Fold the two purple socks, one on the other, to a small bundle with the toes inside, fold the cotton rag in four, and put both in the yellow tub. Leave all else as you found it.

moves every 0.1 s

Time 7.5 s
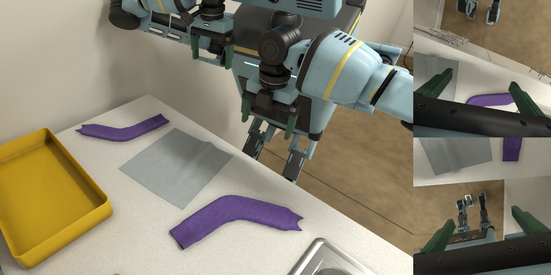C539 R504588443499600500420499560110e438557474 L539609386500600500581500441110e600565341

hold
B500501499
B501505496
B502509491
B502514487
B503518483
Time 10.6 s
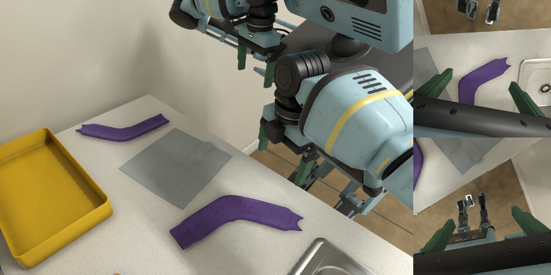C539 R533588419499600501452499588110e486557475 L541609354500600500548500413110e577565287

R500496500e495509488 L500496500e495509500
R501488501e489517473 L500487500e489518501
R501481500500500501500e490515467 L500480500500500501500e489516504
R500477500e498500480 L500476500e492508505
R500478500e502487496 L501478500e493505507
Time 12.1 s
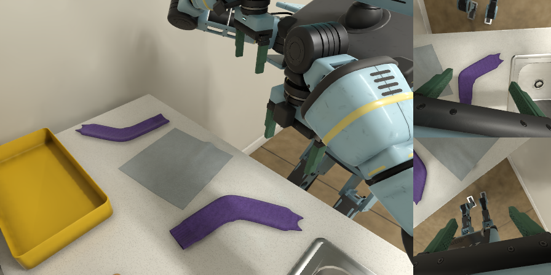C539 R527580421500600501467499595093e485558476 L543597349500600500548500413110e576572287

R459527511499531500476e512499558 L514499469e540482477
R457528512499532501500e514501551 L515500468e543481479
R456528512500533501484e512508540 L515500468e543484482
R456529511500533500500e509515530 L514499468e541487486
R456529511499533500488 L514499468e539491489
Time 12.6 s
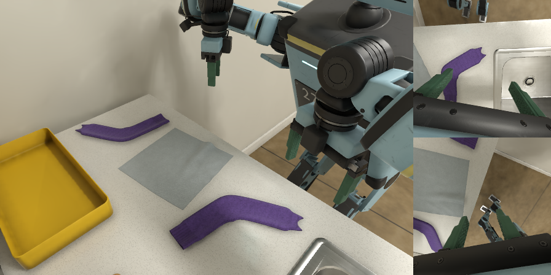C539 R504595427501600501527499596054e491561500 L551596331500600500548500413110e599563276

R456529512500533501500 L514500468e537500490
R456529512500533501500 L515500468e533504493
R456528511500533501500 L515499468
R456530511500533500500 L515500468
R456529511500533500500 L514500468
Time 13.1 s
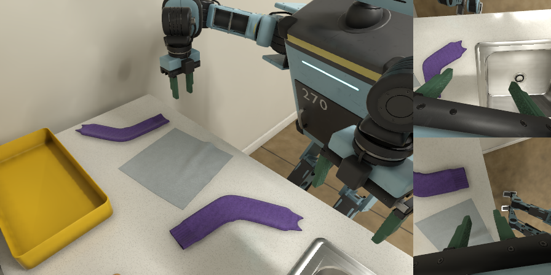C539 R480611434501600500579499562043e495569508 L559596314500600501548501412110e618565272

R457529511500532501500 L514500468
R463525509500525501500 L512500473
R472519507500517501500 L510500479
R484510504500508501500 L505500488
R494503501
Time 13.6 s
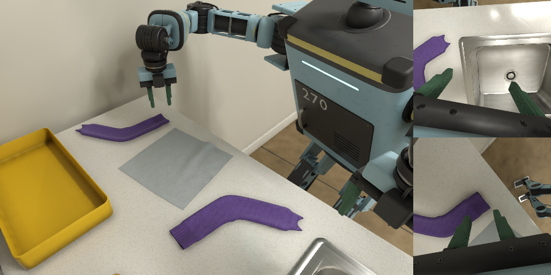C539 R463623439500600500597499526043e495574509 L564596301500600501548501412110e630568271

R499500499 L500500500
R500500499500500500500
R500502499
R499511500
R498522502
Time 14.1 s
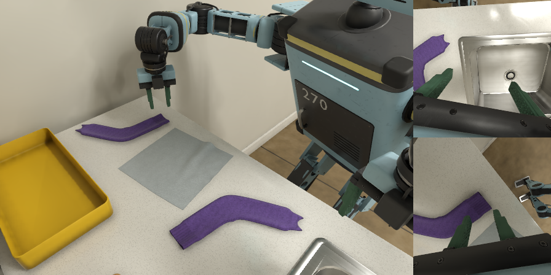C539 R463625439500600500597500526043e494575509 L564596301500600500548500413110e630568271

R498529502e501506502
R498530501e500505500
R499525500
R500518500
R500509499
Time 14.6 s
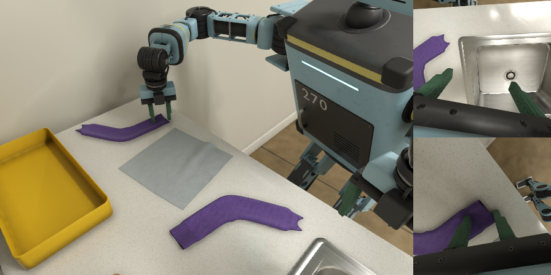C539 R462639439501600500597499526043e494578509 L564596301500600500548500413110e630568271

R500503500
L500500500
hold
R500502500500500500490
R498502500
R496503499500500500490
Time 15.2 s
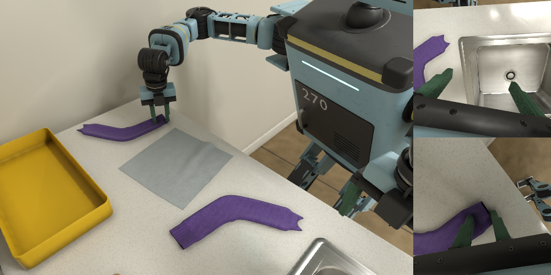C539 R462639439500600500597500526033e494578509 L565596301500600500548500413110e630568271

R495503499500500500490
R494502499500500500490
R494502499500500500490
R494503499500500500492
R494503499501501500493
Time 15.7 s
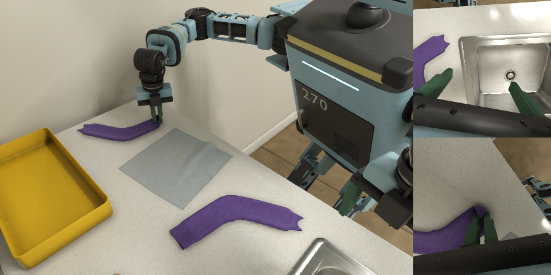C539 R459639438500600499596500526008e494578507 L565596301500600500548500413110e630568271

R495502499
R497502499500500500500
hold
hold
hold
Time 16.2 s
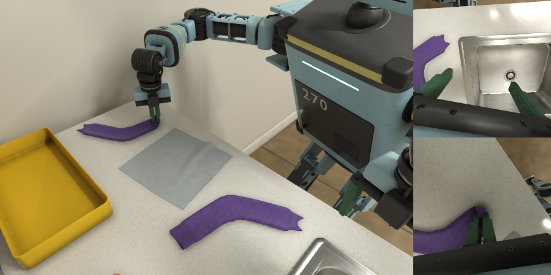C539 R458639438500600500597500526004e493578506 L565596301500600500548500413110e630568271

R496489499
R493475497
R491462495
R491456494
R490450494
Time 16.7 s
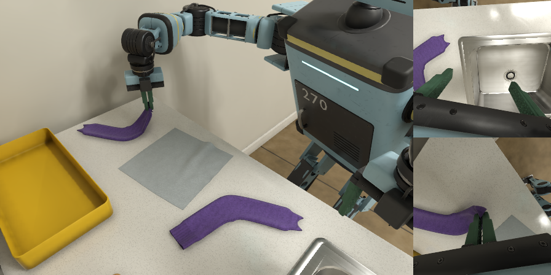C539 R453622436500600500597500526004e491574503 L564596301500600500548500413110e630568271

R489447494500498500500e495480487
R490446495500488500500e495477485
R490446495500477500500e495478483
R491447496501471500500e496477482
R492447495501470500500e498470482
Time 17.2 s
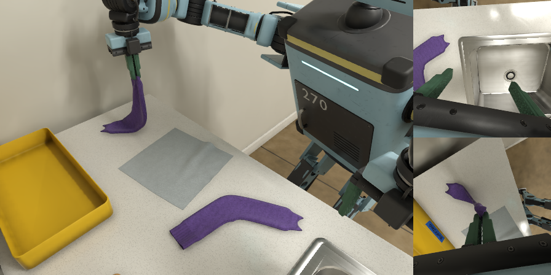C539 R448592433500600500582500558004e489562495 L564596301500600500548500413110e630568271

R499447490500471500500e503462481
R507451485500471500500e506459482
R521462478500470500500e508465486
R533472473500470501500e506476489
R541486470500471500500e503486490
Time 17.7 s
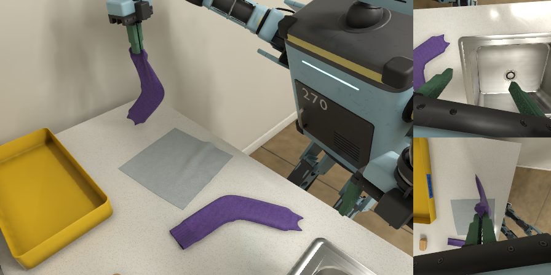C539 R458571422500600500538500592004e491544486 L565596301500600500548500413110e630568271

R544496469500471500500
R546499469500471500500
R547500470500471499500
R546501469500471499500
R546501469500471500500
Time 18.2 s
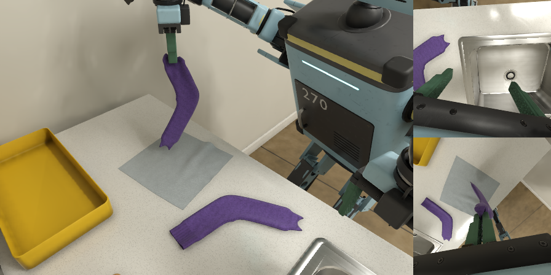C539 R483571405500600501483499599004e491541478 L564596301500600500548500413110e630568271

R546500469500471500500e501492475
R546500469500471499500e502491472
R546500470500471499500e502494469
R546500470499471500500e503495467
R546501470500471500500e505495464
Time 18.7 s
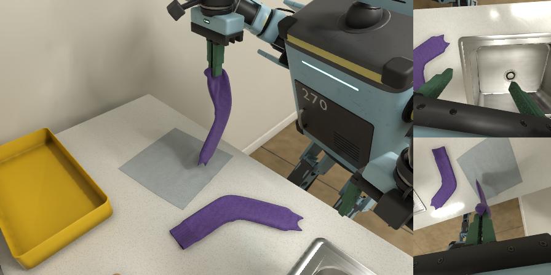C539 R508571388499600500433499575004e491537462 L564596301500600500548500413110e630568271

R546499469500471499500e507496460
R546500469500471499500e510496459
R546500470499471500500
R546500470499471500500
R546500470500471500500
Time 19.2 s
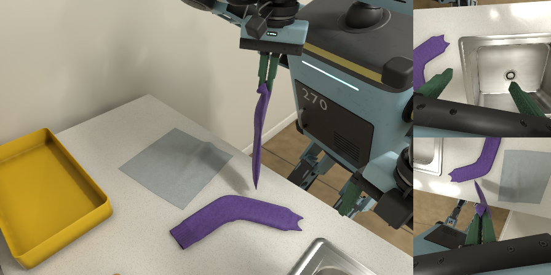C539 R533571371499600500404499528004e497535439 L564596301500600500548500413110e630568271

R542500472500473500500
R537500475500477500500e520499467
R531501480500483499500e519497474
R526500484499489499500e516498479
R519500488499495500500
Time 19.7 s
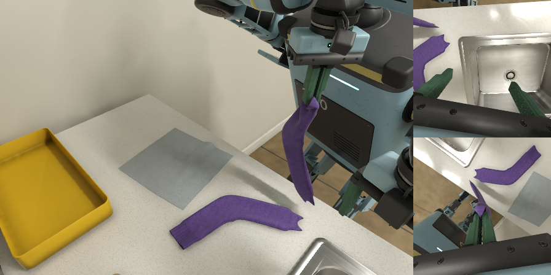C539 R551570359500600500400500494004e508535421 L564596301500600500548500413110e630568271

R512500491
R506500495
R502500499
hold
hold
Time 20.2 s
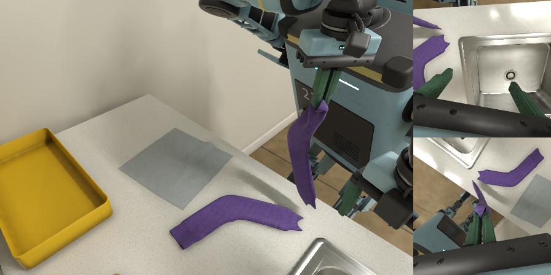C539 R554571357500600500400500494004e510534418 L564596301500600500548500412110e630568271

hold
hold
hold
hold
hold
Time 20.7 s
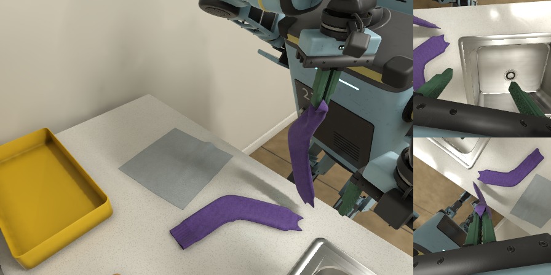C539 R554571357500600500400500494004e510534418 L564596301500600500548500413110e630568271

hold
hold
hold
hold
hold
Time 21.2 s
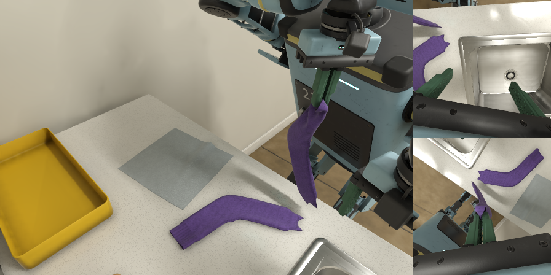C539 R554571357500600500400500494004e510534418 L564596301500600500548500413110e630568271

hold
hold
hold
hold
hold
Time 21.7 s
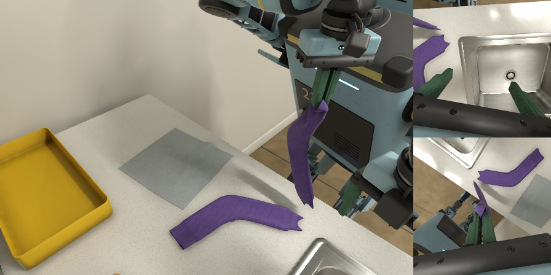C539 R553571357500600500400500494004e510534418 L564596301500600500548500413110e630568271

hold
hold
hold
hold
hold
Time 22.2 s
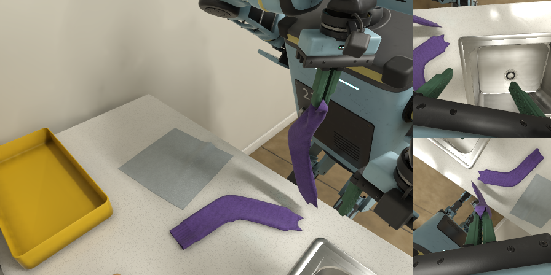C539 R554571357500600500400500494004e510534418 L564596301500600500548500413110e630568271

hold
R495503496499500500500
R489507492498500501500
R482510489498500502500
R479513488497500502500
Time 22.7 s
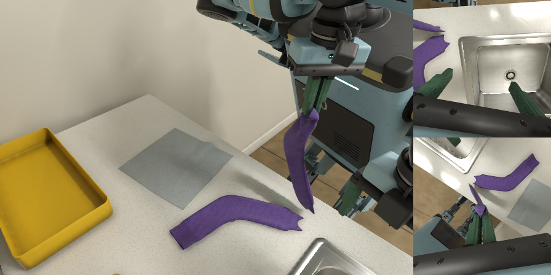C539 R548574354498600497400498494004e509536418 L564596301500600500548500413110e630568271

R475518488496500502500
R472523489495500503500
R470527492495500503500
R470529494494500503500
R470530496494500503500e484515513
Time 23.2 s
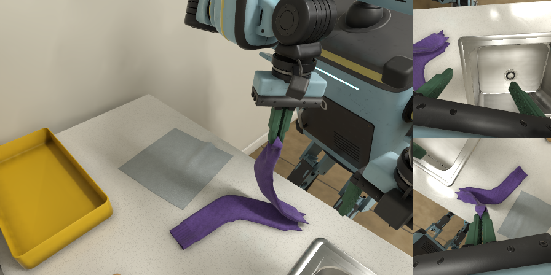C539 R532588349493599488400492495004e501545422 L564596301500600500548500413110e630568271

R471530497495500503500e485514514
R471531497495500503500
R471531496494500503500
R471532495495500503500
R472530493495500503500
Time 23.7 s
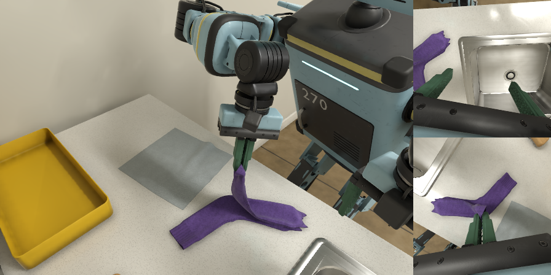C539 R516605347488597479401486496004e494554429 L564596301500600500548500413110e630568271

R473531490495500503500
R474532488495500503500
R474531487494500503500
R474530486494500503500
R475530486495501503500
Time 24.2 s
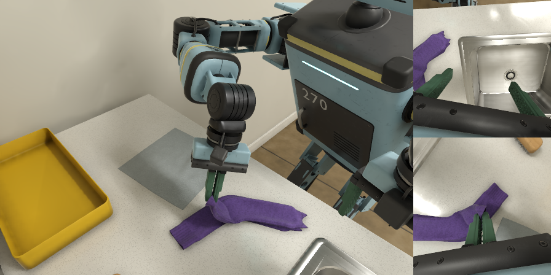C539 R502622340483594469402481497004e490566431 L564596301500600500548500413110e630568271

R476529486495500503500
R479526487496500503500
R482522490
R486518492499500501500
R489513494
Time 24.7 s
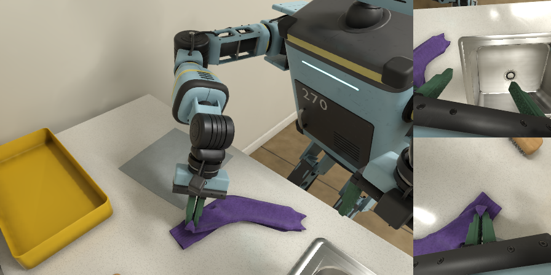C539 R492635334480591465403478498004e491574429 L564596301500600500548500413110e630568271

R494507496
hold
R500500500
hold
R500500500500500500526
hold
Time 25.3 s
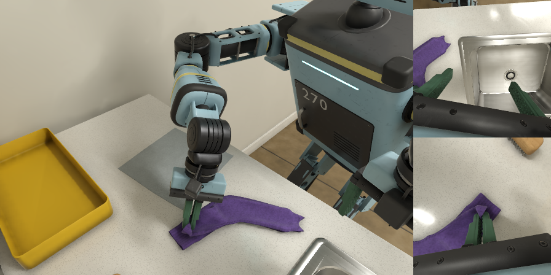C539 R491636334479591465403477498011e491575429 L564596301500600500548500413110e630568271

hold
hold
R501498501 L499501501500499500491
R502485505500501499500 L497506509500495500500
R503471512500503498500 L493512518500490500481
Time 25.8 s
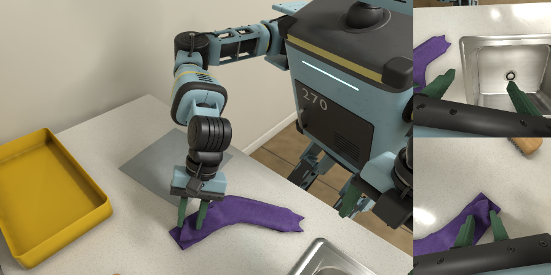C539 R491633335480591465402478499030e490574430 L564597302500600500551500414101e629568271

R499466522501511494500 L491516524500487500500
R494470530503520489500 L490518527500485500488e482499500
R486479538505524487500 L489519528500484500500
R481488544505525488500 L489519528500484500489
R478493546505526489500e491493532 L489519528500484500500
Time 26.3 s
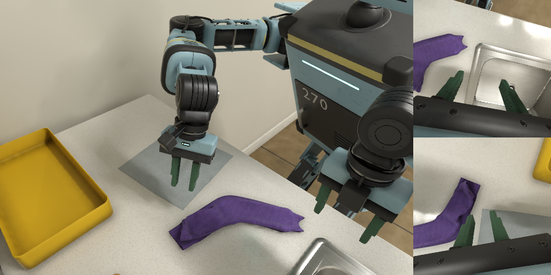C539 R487620352486596476405494532030e486567442 L559607317500600500573500432065e617569272

R477493547506526489500 L489518528500484500500
R477493546506526490500 L489519528500484500500
R478494545507525491500 L489519528501484501500
R478494546507525493500 L490519527501485500500
R478494545507525494500 L490518527500485500500
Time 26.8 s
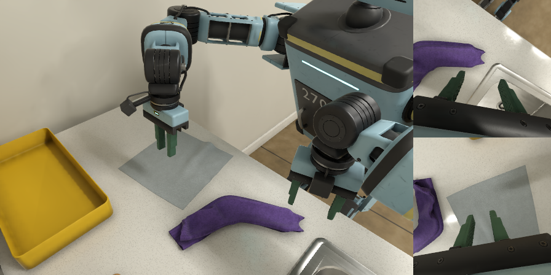C539 R475616378495600491432503573030e483564459 L553618332500600500590500457066e602572274

R482495538507522495500 L491515524500488500500e474504508
R486496529506517496500e500494514 L493512518500492501500e481501508
R492498516504509498500 L496507509500496501500
R498498505501503499500
hold
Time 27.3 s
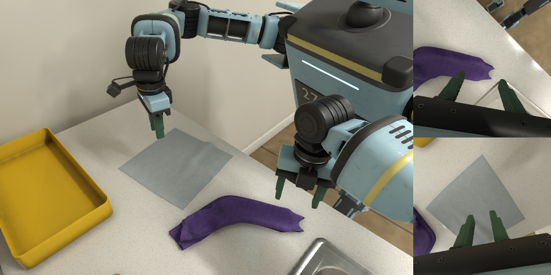C539 R469614391500600500453500588030e483563466 L550623340500600500595500469066e593573278

hold
L498511498501500501500
L496523496501500503500
L497530495501500503500
L498529498501500503500
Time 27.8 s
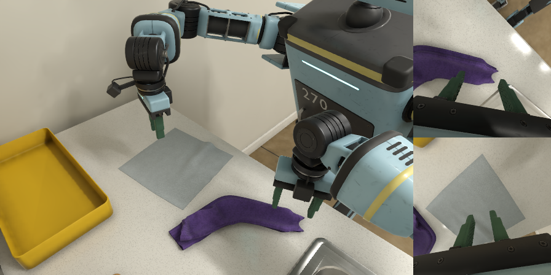C539 R469614391500600500453500588030e483563466 L549631339497600501595503469066e595578277

L499525500
L500518500
L500510500
L500503500500500500497
L500500500500500500508
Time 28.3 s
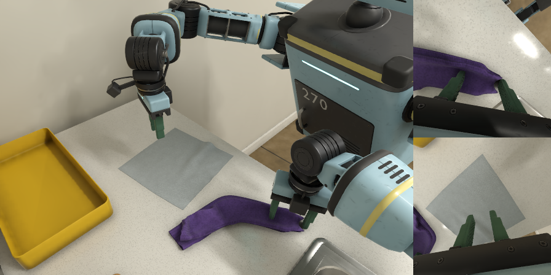C539 R469614391500600500453500588030e483563466 L548640339495600502595505469063e596583277

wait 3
L500502500
L500504500
L500504500
hold
hold
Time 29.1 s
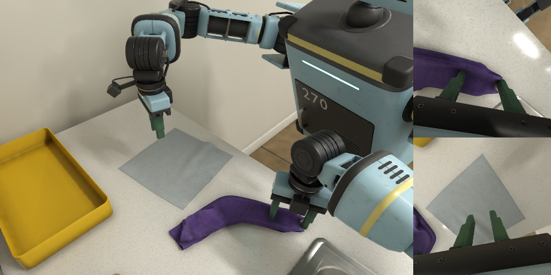C539 R469614391500600500453500588030e483563466 L548640339495600501595505469064e596584277

L496504501500500500490
L493504502500500500490
L490504503501500501490
L491504503500500500490
L490504503500500500490
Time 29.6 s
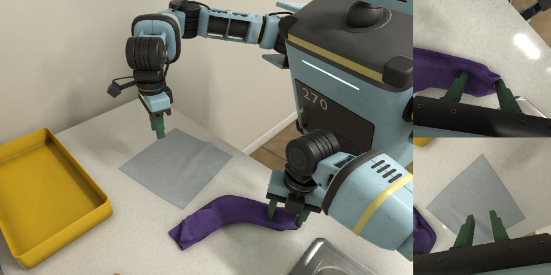C539 R469614391500600500453500588030e483563466 L546640340495600501595505469050e594584278

L490504503500500500490
L492504503500500500490
L493504503500500500490
L496504501500500499490
L498504500500500499490
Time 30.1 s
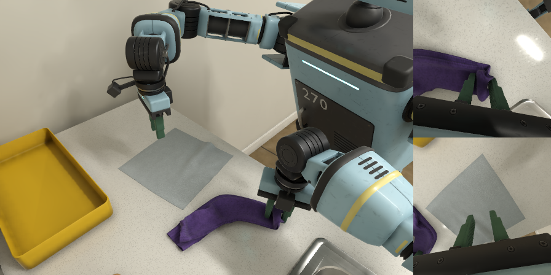C539 R469614391500600500453500588030e483563466 L541640341494600502595506469025e590584279

L500504500500500499490
L501504500500500499490
L501504500500500499492
L501504499500500499493
L502505499
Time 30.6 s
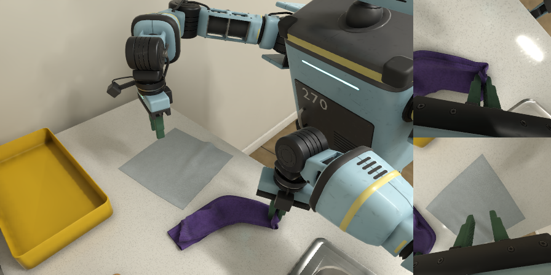C539 R469614391500600500453500588030e483563466 L541640341494600502595506469007e590584279

L501503500500500498500
L498493501500498495500e491492503
L495482502500495492500
L490475503500492489500
L486475505500491486500
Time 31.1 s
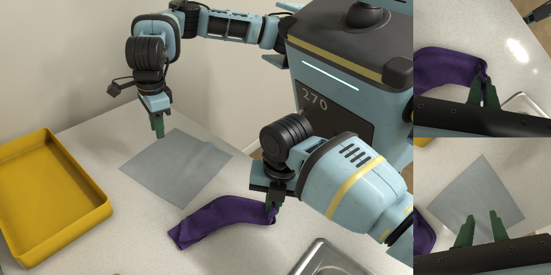C539 R469614391500600500453500588030e483563466 L538632342507600502597493478006e584580282

L481479505499491485500
L477486505499490485500
L475494504499490485500e469491524
L474501503498491486500e470488526
L474507503497491486500e470490529
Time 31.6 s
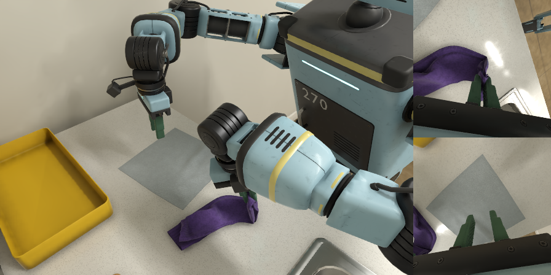C539 R469614391500600500453500588030e483563466 L525627344534594503594466496006e568574294

L476514502497491486500e472495530
L479517500497493490500e478501526
L485517499498496494500
L492512499
hold
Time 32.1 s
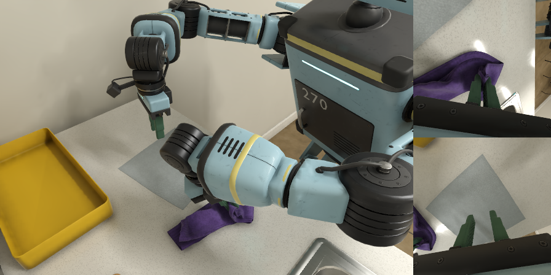C539 R469614391500600500453500588030e483563466 L516635344547588504588453506006e557575307

R500500500
hold
L500500500500500500520
hold
hold
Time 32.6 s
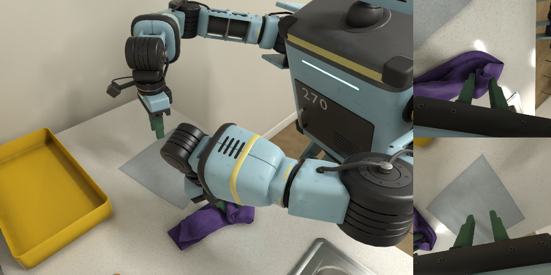C539 R469614391500600500453500588030e483563466 L517635344547588503588453506026e557575307

hold
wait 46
L498498500
L490488499499499501500e495485507
L481477498498497503520e493476511
L472473493494488511500e500474504
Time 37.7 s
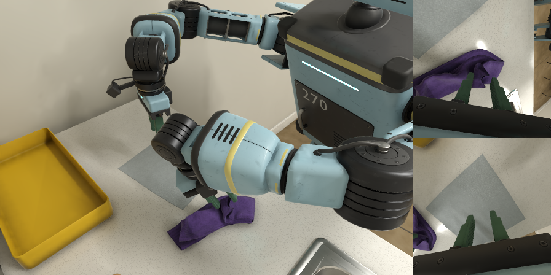C539 R469614391500600500453500588030e483563466 L511628344543590503589457511040e556570309

L467478486490478519523
L463489479490473523500
L462501475492473523500
L465504476495477519500
L472504481498483515500
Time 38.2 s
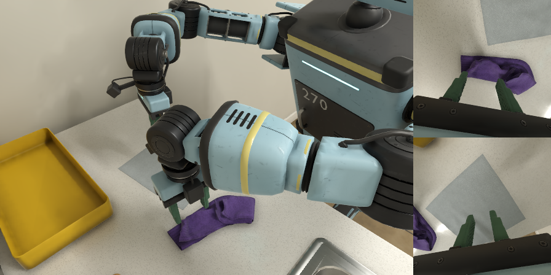C539 R469614391500600500453500588030e483563466 L491625332505600500583496556056e559563305

L485503489499491508500
L496501496
L500500500500500501500
L500500501
hold
hold
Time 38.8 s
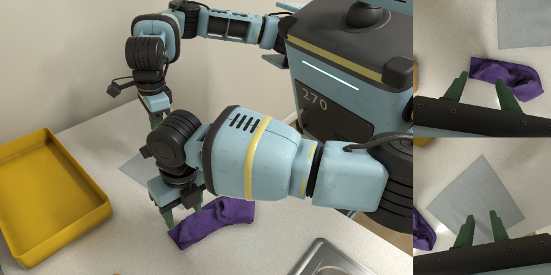C539 R469614391500600500453500588030e483563466 L489625330500600500580500560056e560563304

hold
L498511496501502498500
L496522492502505496500
L497529494503505496500
L499528497502504497500
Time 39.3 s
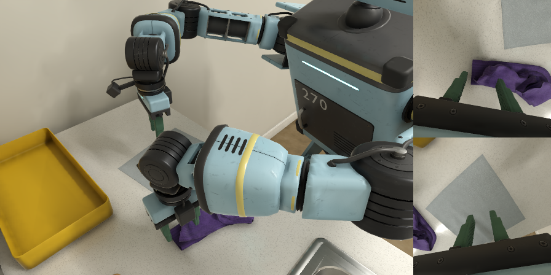C539 R469614391500600500453500588030e483563466 L488635328505600503584494555056e558569305

L500524499
L500517500
L500509500
L500504500501500500486
L503504501
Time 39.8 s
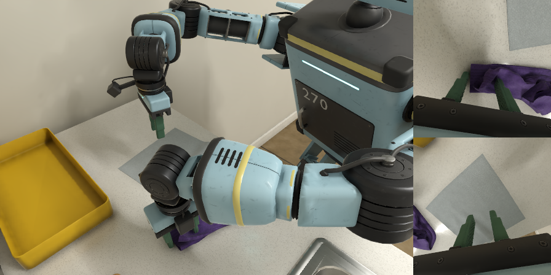C539 R469614391500600500453500588030e483563466 L488640328505600504584494554044e557573306

L506504503500500499477
L508504505
L507504504500500500490
L507504504500500500490
L507504503500499500491
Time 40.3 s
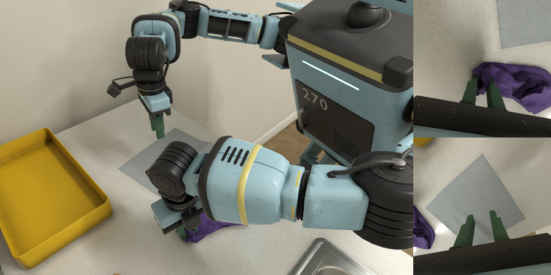C539 R469614391500600500453500588030e483563466 L491640330506600504584493553012e559572304

L507504504500500499491
L507504504500500499495
L505504503500500500495
hold
hold
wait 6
